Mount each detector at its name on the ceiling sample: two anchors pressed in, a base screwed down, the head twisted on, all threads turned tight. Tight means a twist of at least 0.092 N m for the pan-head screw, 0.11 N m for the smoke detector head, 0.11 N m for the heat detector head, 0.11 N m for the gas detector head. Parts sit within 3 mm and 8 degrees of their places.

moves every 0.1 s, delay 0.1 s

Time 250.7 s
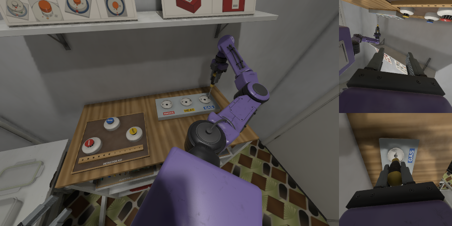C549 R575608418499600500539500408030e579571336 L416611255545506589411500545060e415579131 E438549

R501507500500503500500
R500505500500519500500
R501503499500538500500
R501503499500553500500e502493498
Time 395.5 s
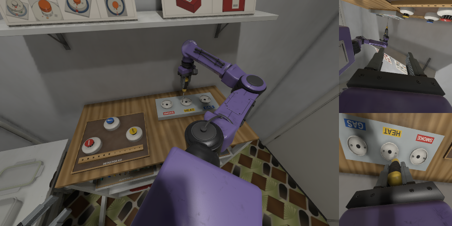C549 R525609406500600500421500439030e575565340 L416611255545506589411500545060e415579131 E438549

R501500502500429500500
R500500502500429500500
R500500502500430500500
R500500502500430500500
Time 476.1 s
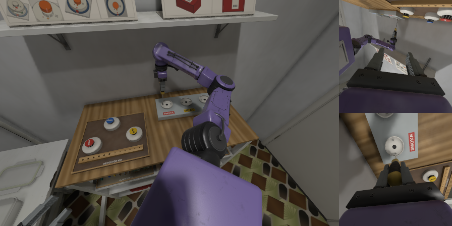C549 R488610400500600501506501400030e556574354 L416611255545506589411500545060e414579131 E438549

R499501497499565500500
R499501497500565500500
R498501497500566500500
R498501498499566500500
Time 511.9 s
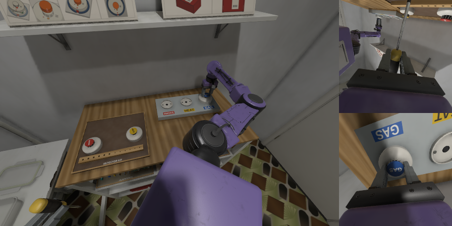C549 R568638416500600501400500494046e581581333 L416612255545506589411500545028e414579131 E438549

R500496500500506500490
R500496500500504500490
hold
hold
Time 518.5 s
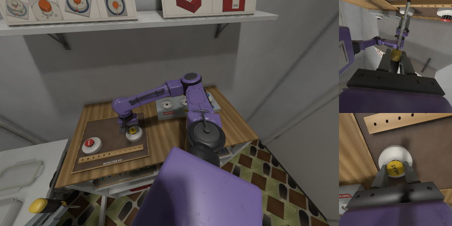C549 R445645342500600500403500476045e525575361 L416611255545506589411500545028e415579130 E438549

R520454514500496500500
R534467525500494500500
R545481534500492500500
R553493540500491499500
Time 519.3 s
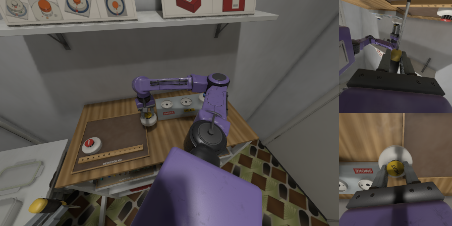C549 R470630361499600500408499461045e552573356 L416611255545506589411500545028e415579131 E438549

R557500542501491499500e540500477
R557500542501491499500
R556500542501491499500
R556499542500491500500
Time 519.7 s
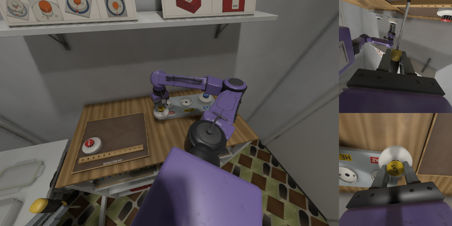C549 R488631376500600500412500452045e566573348 L416612255545506589411500545028e414579131 E438549

R556500542500491500500
R556500541500491500500
R556500541500491499500
R555500541500491499500
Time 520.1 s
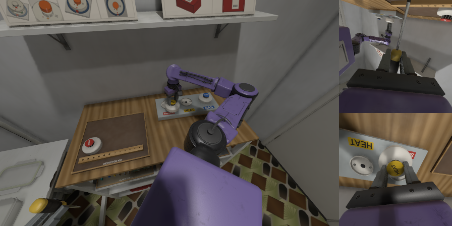C549 R507631390499600500418499443045e574575341 L416612255545506589411500545028e415579131 E438549

R554500541501491499500
R550501538501492500500
R544503533501493500500
R532506523501494500500
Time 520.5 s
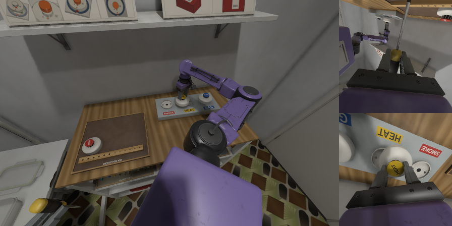C549 R524631403500600500424499435045e577576338 L416612255545506589411500545028e415579131 E438549

R519509515
R508507507
hold
hold
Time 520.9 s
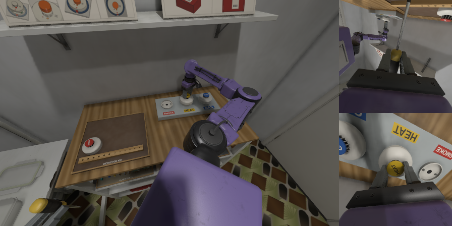C549 R531633409500600500427500431045e577578338 L416612255545506589411500545028e415579131 E438549

R500500499
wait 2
R500502500
R499505500
R499509500
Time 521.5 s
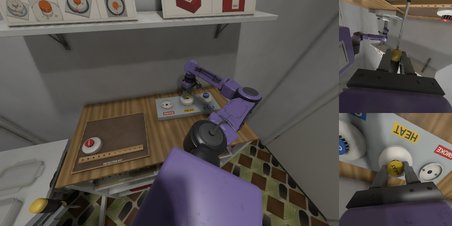C549 R531634409500600500427500432045e577578338 L416612255545506589411500545028e415579131 E438549

R500511500
R500512500
R500511500
R500508500
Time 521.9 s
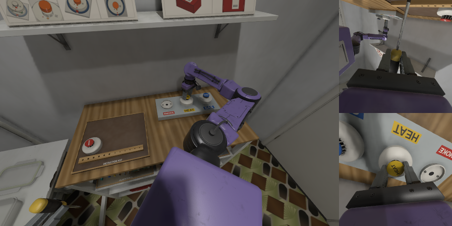C549 R531637409500600500427500432045e577578338 L416612255545506589411500545028e415579131 E438549

hold
hold
hold
R500505500499522500500
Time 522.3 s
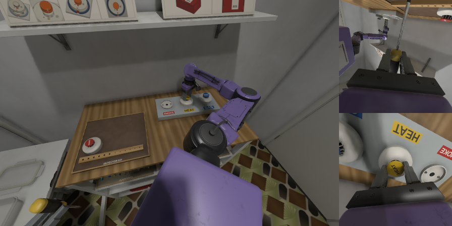C549 R531638409500600501427500432045e577578339 L416612255545506589411500545028e415579131 E438549

R500505500499544500500
R500505500499563500500
R500504500499565500500e500495500
R500501499499548500500e501496499
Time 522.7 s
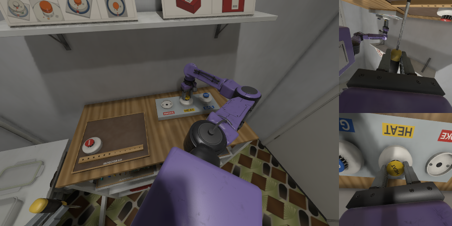C549 R531638409500600501407500463045e577576339 L416612255545506589411500545028e415579131 E438549

R500498499
R500496500500511500490
R500496500500505500490
R500496500500503500490
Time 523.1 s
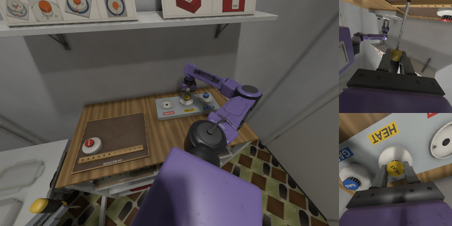C549 R531638408500600500400500502045e577575338 L416612255545506589411500545028e414579130 E438549

hold
hold
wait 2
R500497500500501500525
hold
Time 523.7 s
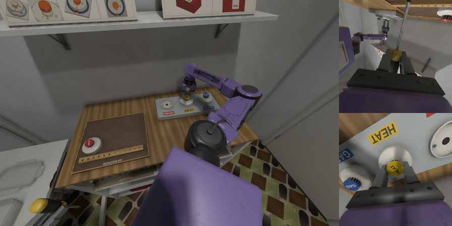C549 R531638408500600500400500503045e577575338 L416612255545506589411500545028e415579130 E438549

hold
R500499499
R500496500
R500489500
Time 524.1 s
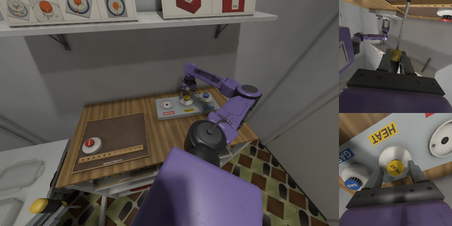C549 R531637409500600500400500504070e577575339 L416612255545506589411500545028e415579131 E438549

R494483496
R483482489
R468486481500498500500
R454492473500497500500
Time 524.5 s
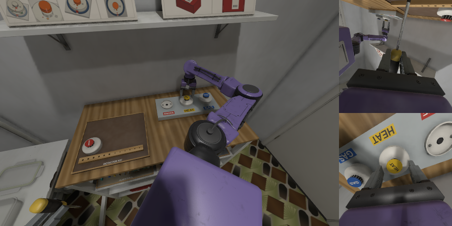C549 R529633408500600500400500504070e577575339 L416612255545506589411500545028e414579131 E438549

R445497468500497500500
R441499465500497500500
R440500464500497500500
R439500464500496500500
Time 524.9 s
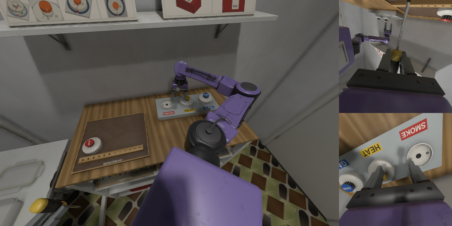C549 R513631398500600500400500501070e575573341 L416612255545506589411500545028e415579131 E438549

R439500464500496500500
R439500464
R439500464499497501500
R439500465499497501500
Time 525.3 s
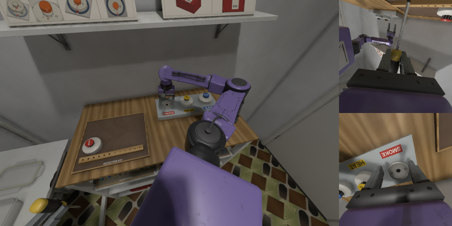C549 R493631386501600501400501497070e567572347 L416612255545506589411500545028e415579131 E438549

R439500465499496501500
R440500464500496500500
R440500464500496500500
R440500464500496501500
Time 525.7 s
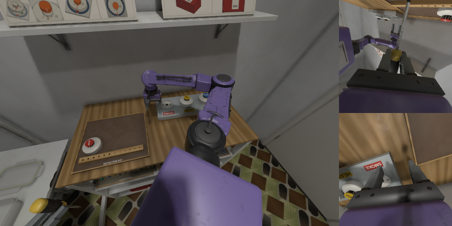C549 R472631374500600500400500493070e554573355 L416612255545506589411500545028e415579131 E438549

R439500465500497501500
R439500465500497501500
R439500464500496500500
R440500464500496501500e439501505
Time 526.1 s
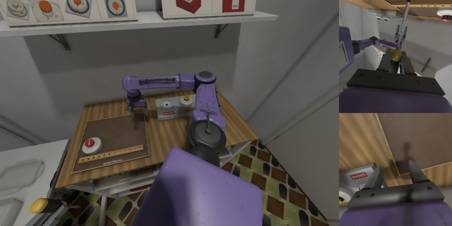C549 R452631362500600500401500489070e536572360 L416612255545506589411500545028e415579131 E438549

R440500464500496501500e438501499
R440500465500497501500e438502495
R439499465500497501500e437500490
R439499465500497501500e436500485
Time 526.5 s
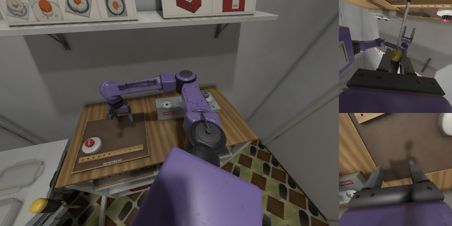C549 R432631349500600500401500485070e515572361 L416611255545506589411500545028e415579131 E438549

R439499464500496501500e438501481
R440500464500496501500e439502475
R440501464500496501500e440503470
R440501465500496501500e440503464
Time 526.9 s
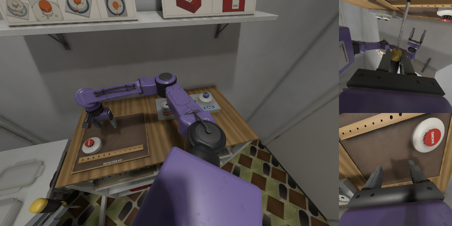C549 R412631337500600500402500481070e494572354 L416611255545506589411500545028e415579131 E438549

R443504467e445504461
R449509471500497501500e452507460
R461514478e464511466
R477517488500498501500
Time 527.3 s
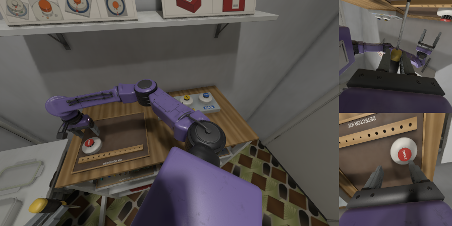C549 R393632326501600500403501478070e475573342 L416611255545506589411500545028e415579131 E438549

R490516496
R498511501
hold
hold
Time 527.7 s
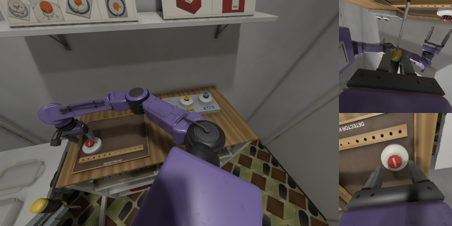C549 R387638322500600499403500476070e469577335 L416612255545506589411500545028e415579131 E438549

hold
R501511500
R502522499
R503527500
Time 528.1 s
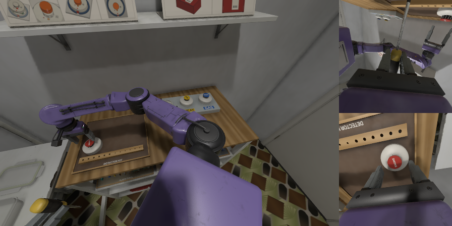C549 R387639322500600500403500476070e470577336 L416612255545506589411500545028e415579131 E438549

R502524500
R501516500
R500509500
R500504500
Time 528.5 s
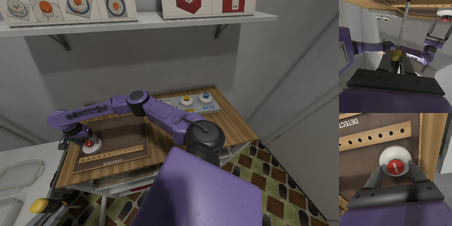C549 R388647322500600499403500476070e470581335 L416612255545506589411500545028e415579131 E438549

hold
hold
R500500500501500500460
R500500500501500500460
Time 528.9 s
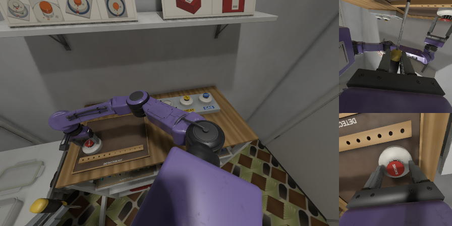C549 R387648322500600500403500476070e470581335 L416612255545506589411500545028e415579131 E438549

R500499499500500500460
R500499500500500500460
R500497500500500500490
R500482500500500500490e500495502
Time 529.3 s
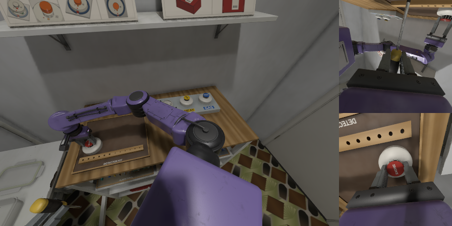C549 R387648322500600500403500476045e470581335 L416612255545506589411500545028e415579131 E438549

R502465501500500500490e504488506
R510453507500498500500
R521453514500497500500
R535467525500495500500
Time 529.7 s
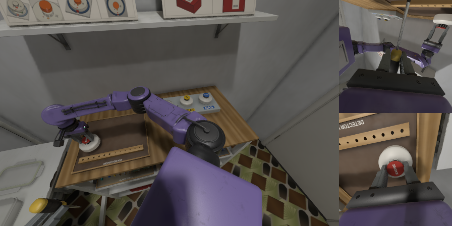C549 R389637323500600500403500475045e471577337 L416612255545506589411500545028e415579131 E438549

R547481534500494500500e544492537
R555494540500493499500e553499538
R558498542500492499500e557501535
R558500541499492499500e558501530
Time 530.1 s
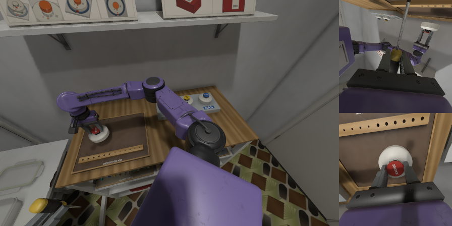C549 R403630334499600501405499468045e484573349 L416612255545506589411500545028e415579131 E438549

R558500541499492499500e558501524
R557500541500493499500e560502520
R558500541500492499500e560501515
R558501542500492499500e560501511
